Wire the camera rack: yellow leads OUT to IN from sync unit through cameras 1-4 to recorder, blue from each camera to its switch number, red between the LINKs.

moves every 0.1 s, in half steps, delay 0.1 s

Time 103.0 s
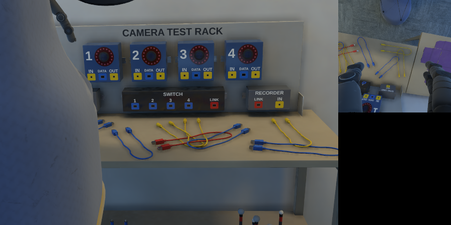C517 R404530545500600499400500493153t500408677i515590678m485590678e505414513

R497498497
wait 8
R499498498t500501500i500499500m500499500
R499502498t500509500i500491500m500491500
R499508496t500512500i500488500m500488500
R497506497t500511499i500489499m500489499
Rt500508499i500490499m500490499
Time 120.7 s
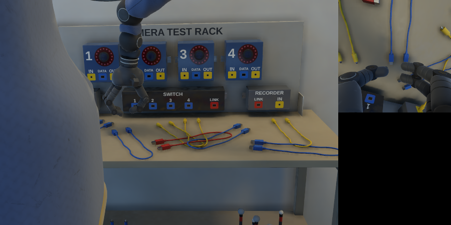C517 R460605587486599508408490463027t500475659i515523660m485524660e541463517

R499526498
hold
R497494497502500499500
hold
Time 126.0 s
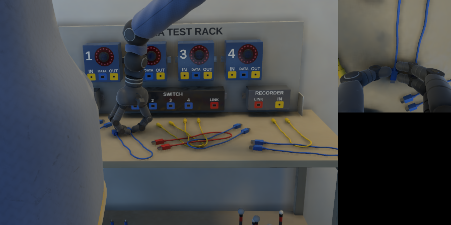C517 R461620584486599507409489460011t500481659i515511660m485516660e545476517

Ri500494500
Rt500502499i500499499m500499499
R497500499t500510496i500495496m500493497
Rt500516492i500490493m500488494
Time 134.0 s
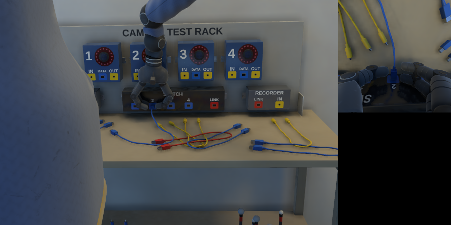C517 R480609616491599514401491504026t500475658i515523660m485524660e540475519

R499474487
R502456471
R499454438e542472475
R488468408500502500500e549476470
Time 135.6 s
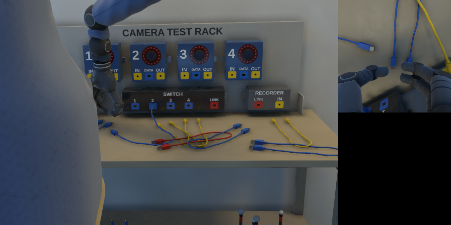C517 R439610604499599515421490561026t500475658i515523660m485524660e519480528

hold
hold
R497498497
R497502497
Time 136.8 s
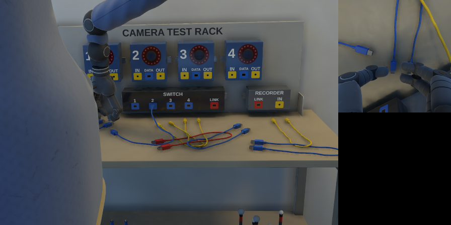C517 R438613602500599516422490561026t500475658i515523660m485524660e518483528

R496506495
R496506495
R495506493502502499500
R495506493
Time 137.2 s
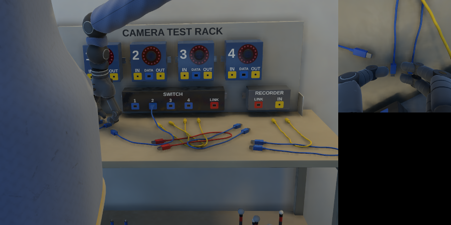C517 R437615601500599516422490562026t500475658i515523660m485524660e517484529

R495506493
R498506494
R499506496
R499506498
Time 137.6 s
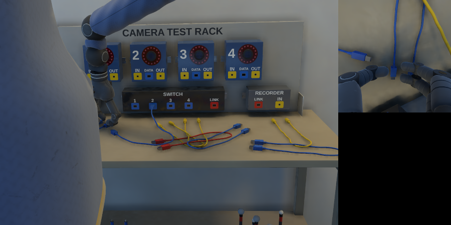C517 R437617601500599516423490563026t500475658i515523660m485524660e517485529

R499506498
R499506498
R497506499
R497506499
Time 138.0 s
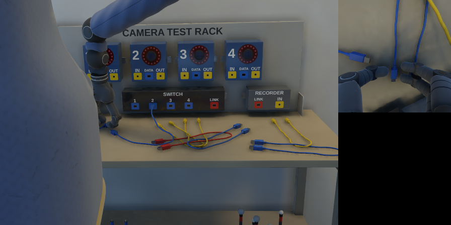C517 R437619601500599516423490563026t500475658i515523660m485524660e517487529

R499506498
R499506498
R499506498
R497496499
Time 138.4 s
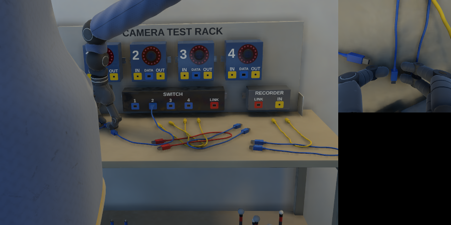C517 R437621601500599516423490563026t500475658i515523660m485524660e516488529

hold
hold
hold
hold
hold
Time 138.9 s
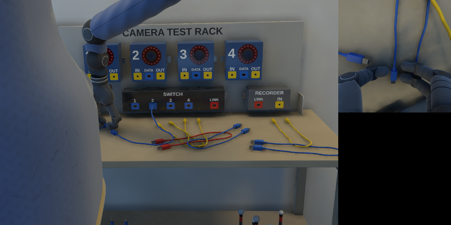C517 R437621601500599516423490563026t500475658i515523660m485524660e516488529

Rt500505500i500495500m500495500
hold
Ri500495500m500495500
Rt500503500i500495500m500495500
Ri500495500m500495500
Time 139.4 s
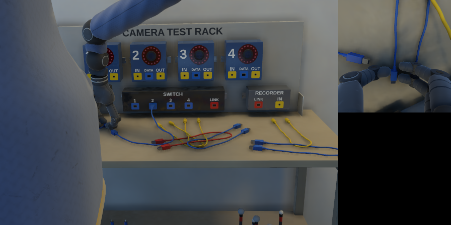C517 R437621601500599516423490563016t500480658i515518660m485519660e516488529

Rt500503500i500495500m500495500
Rt500500501i500495500m500501500
R499500498t500498500i500495500m500501500
R499504498i500495500
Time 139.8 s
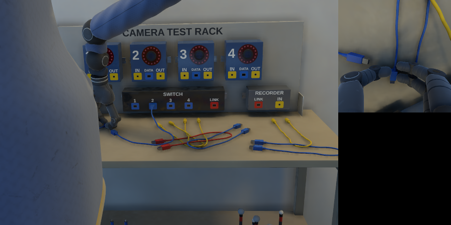C517 R437621601500599516423490562011t500481659i515512660m485516660e516488529

R499506498i500495500
R499506498i500495500
Rt500501500i500500501
R501506497500500500500t500508497i500496497m500494497
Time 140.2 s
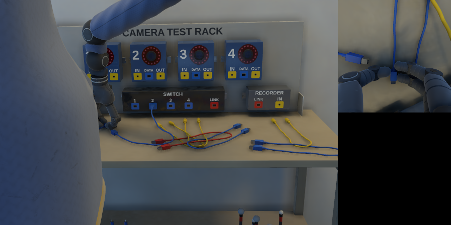C517 R436621601500599516423490563010t500480658i515508660m485517660e516488529

Rt500515493i500491494m500488494
Rt500519490i500486492m500485492
hold
Rm500485492
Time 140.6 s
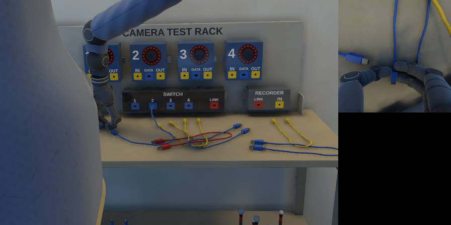C517 R437621601500599516423490563006t500483657i515508659m485515659e516489529

R497504499
Ri500486492
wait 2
R499476498
R503452497
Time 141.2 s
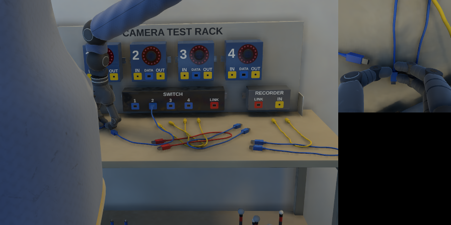C517 R437621601500599516423490563006t500483657i515508659m485515659e516488529

R518422491
R535406484500496500500t500515492i500488494m500487494e550444485
R555418483500470500500t500514493i500489495m500488495e564442477
R569446484499442498500t500516491i500487493m500487493e573454472
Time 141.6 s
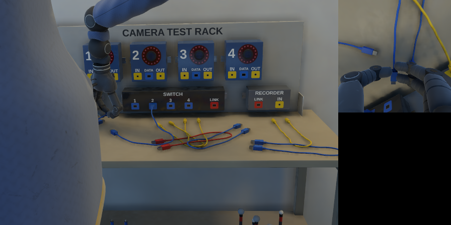C517 R441607600499599517422489562006t500483658i515508659m485515659e523480527

R574476486499426498500t500518489i500485491m500484492e571470468
R571496494499424498500i500484491e558484473
R559528509499446498500e533508485
R544542530500472500500t500519488e507522497
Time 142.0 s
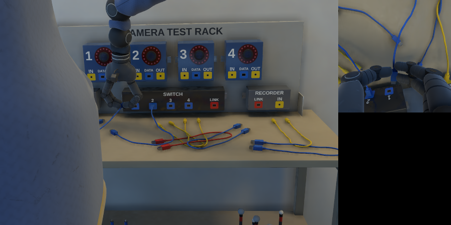C517 R456602597493599515402490518006t500483658i515508660m485515660e539472520

R523548543m500484491e481536512
R508526553500498500500t500518489i500485491m500485492e466530518
R500508545t500515492i500488494m500487494e470514516
R500506528t500516490i500486492m500486492
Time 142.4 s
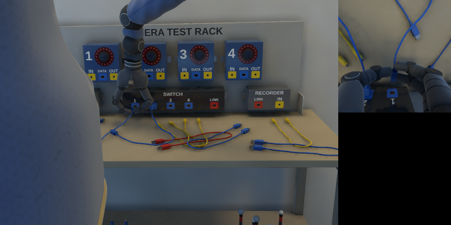C517 R462609606491599513401490505006t500483658i515508660m485515660e536476521

R500494515t500518489i500485491m500484492
Rt500515491i500487493m500486493
Rt500514492i500488494m500488494
hold
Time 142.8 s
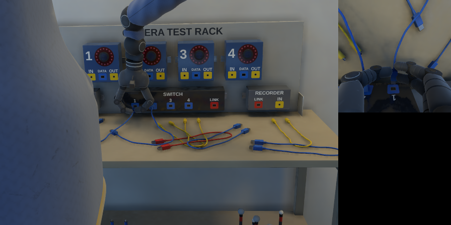C517 R463610610491599513401490506006t500483659i515508660m485515660e534477522

hold
R497496503
R500494511501498497500
R500492515
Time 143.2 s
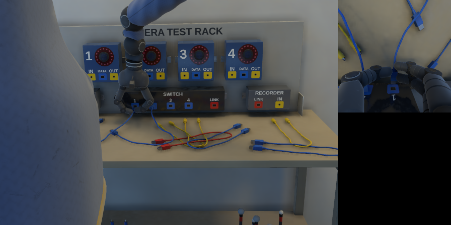C517 R462610611491599514401490506006t500483659i515508661m485515660e534477523

R500492515
R500494511
R500496506
R500496504
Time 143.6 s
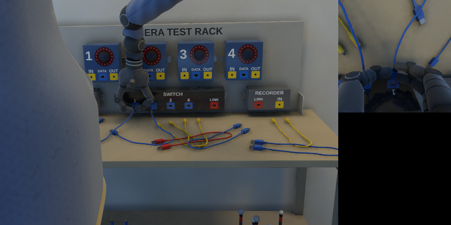C517 R463610614492599514401491505006t500483659i515508660m485515660e531477524

R498496505
R498496505
R498496505t500516490i500487492m500486492
R498496505t500518489i500485491m500484492
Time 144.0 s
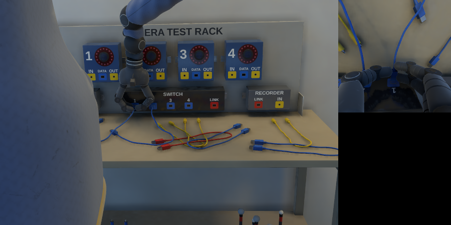C517 R463610615492599514401491505006t500483659i515508660m485515661e530477524

Rt500520488i500484490m500483491
hold
hold
R500496504
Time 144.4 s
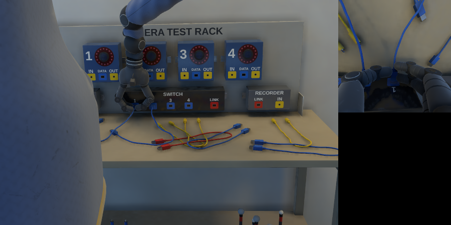C517 R463610616492599514401491505006t500483659i515508660m485515661e530477524

R498496507
R499496509
R499496513
R500496515
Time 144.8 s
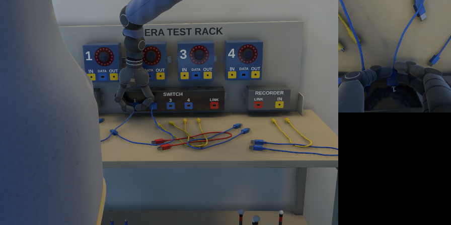C517 R463610616492599514401491505006t500483659i515508660m485515661e529478524

R500496517
R500496522
R500496522
R500496515
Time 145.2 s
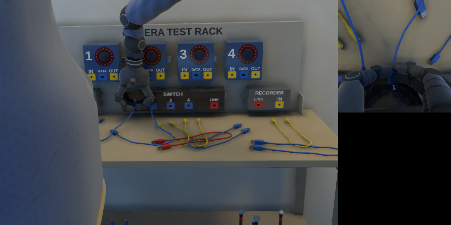C517 R463610618492599514401491505006t500483659i515508660m485515661e528478525

hold
hold
R500496504
R499496496
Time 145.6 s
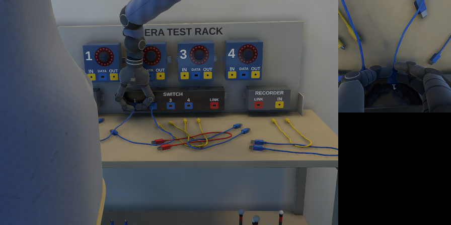C517 R463610618492599514401491505006t500483659i515508660m485515661e528478525

R498498494
hold
hold
R499494496
hold
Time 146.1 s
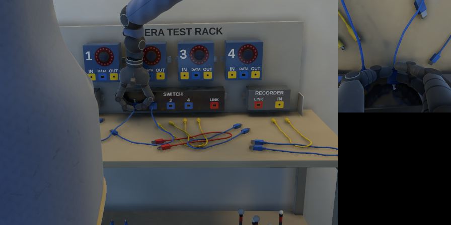C517 R463609618492599514401491505006t500483659i515508660m485515661e529478525

hold
R499496496502500499500
R499496496500500500500
hold
hold
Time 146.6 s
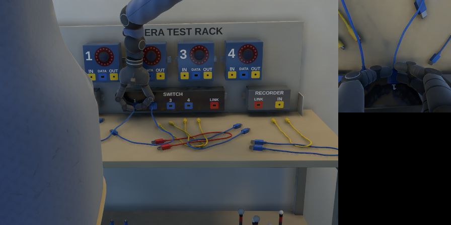C517 R463609618492599514401491504006t500483659i515508660m485515661e529478524

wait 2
Rt500512491i500492494m500490493
Rt500500497i500506498m500501497
Rt500493500i500515500m500508499
Rt500491501i500516501m500508500
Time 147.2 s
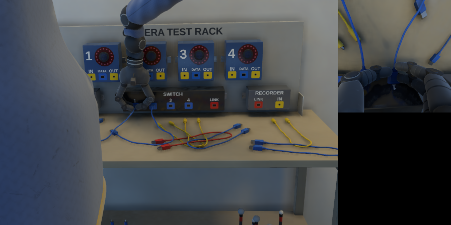C517 R463609618491599514401491504009t500482658i515511659m485517660e529478524

Rt500491501m500508501
Rt500497500i500504500m500503500
hold
hold
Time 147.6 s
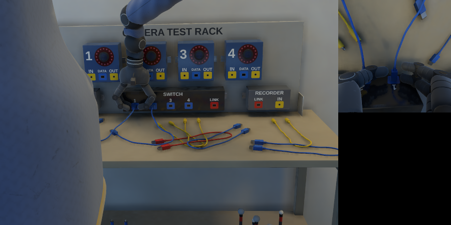C517 R463609617492599514401491505027t500475659i515524660m485524660e529478524

hold
R499492496
R499476487
R499458470
R498456434500494500500
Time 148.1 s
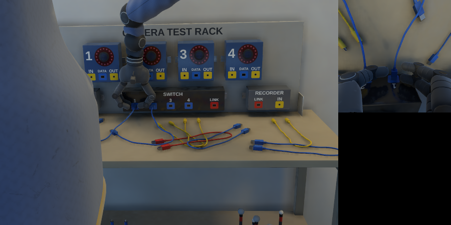C517 R463607616492599514401491505027t500475659i515524660m485524660e530477524

R493466404501482497500e553472475
R482476393500456496500e541466478
R466480402502434493500e520462486
R446486416502428493500e499470496
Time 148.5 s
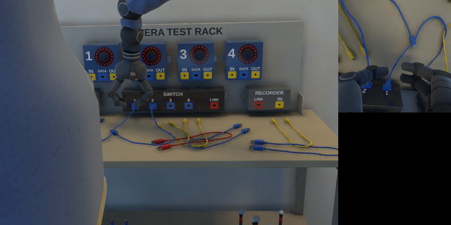C517 R461600597491599514402493482027t500475659i515524660m485524660e541469519

R434484431502438493500
R440488446499462496500
R456490464
R477494479498498501500
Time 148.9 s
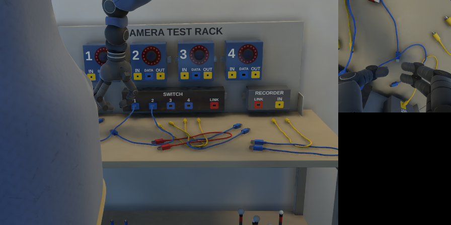C517 R449597583490599511414497448027t500475659i515524660m485524660e539463519

hold
hold
R497498499
hold
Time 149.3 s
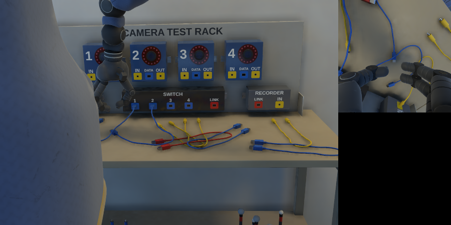C517 R448597582490599511414497448027t500475659i515524660m485524660e539463519

hold
R497496499
hold
R497498499
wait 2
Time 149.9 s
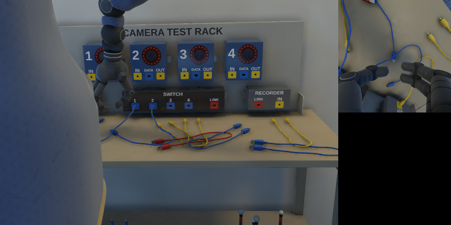C517 R447597582489599511414497448027t500475659i515524660m485524660e538463519

R497496497
R506498498
R523504498500498500500
R543512496e531506486
R561522496500496500500e537512484
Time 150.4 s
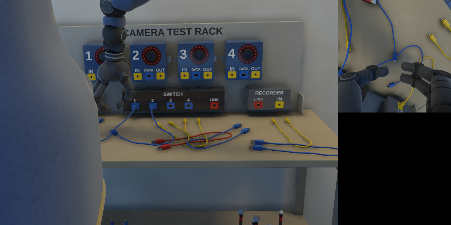C517 R449598582490599511415497448027t500475659i515524660m485524660e540463518

R557536497502496499500e537520484
R535558497502496499500e517538495
R507566495500496500500e493548509
R479560495500494500500e480540514
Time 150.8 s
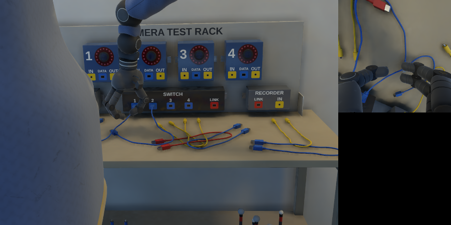C517 R460607582489599511416497446027t500475659i515524660m485524660e546467516

R462542491
R454518488
R457498489
R466496490
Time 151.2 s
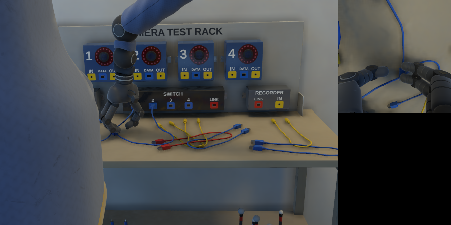C517 R454616581489599510418497443027t500475659i515524660m485524660e541473519

R478496494
hold
hold
hold
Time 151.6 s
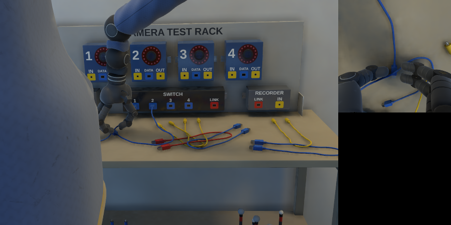C517 R449616579489599510418497444027t500475659i515524660m485524660e538474520

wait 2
R499498496500498500500
R500500496
R502502493
R502502493
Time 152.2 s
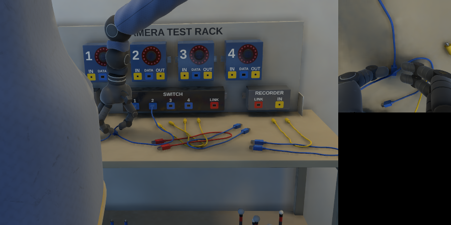C517 R449617579489599510418497443027t500475659i515524660m485524660e538474520

R500504496
R499506498
R499506498
R499506496
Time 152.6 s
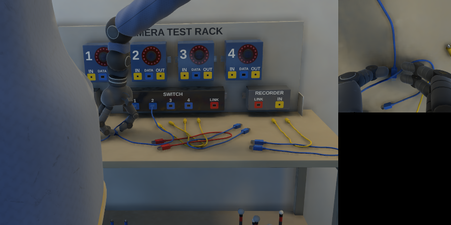C517 R450618579489599510418496443027t500475659i515524660m485524660e539475520

R499508496
R497508499
R497506499
R497506499
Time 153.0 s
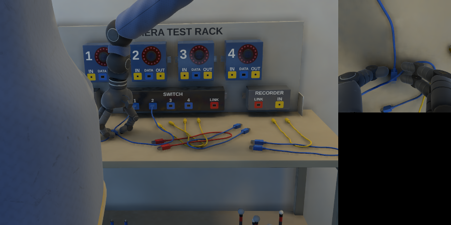C517 R450620578489599510418496443027t500475659i515524660m485524660e538476520

R499508498
R499496498i500500501
R499494498i500500502
hold
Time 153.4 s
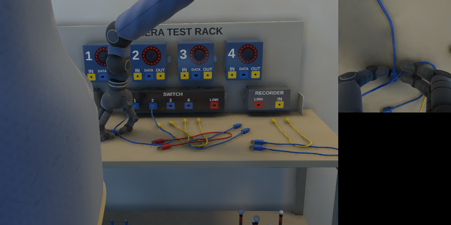C517 R450621578489599510418496443026t500475658i515523659m485524660e538477520

hold
hold
hold
R495498504i500501501
R492498507
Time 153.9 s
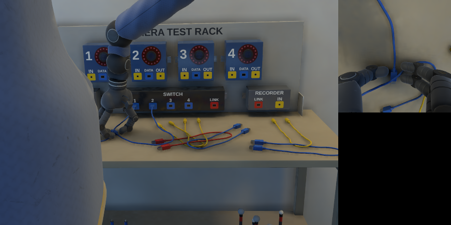C517 R450620579489599510418496443026t500475659i515523660m485524660e538477520

hold
R498498501
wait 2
Rt500504500i500496500m500496500
R499498496t500505500i500495500m500495500
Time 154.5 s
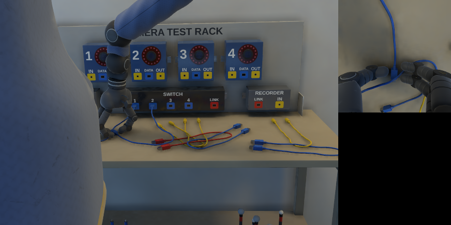C517 R449620580489599510418496443027t500475659i515524660m485524660e537477521

R500498496i500495500
Rt500503500i500495500m500495500
Rt500498500i500495500m500495500
Ri500495500m500495500
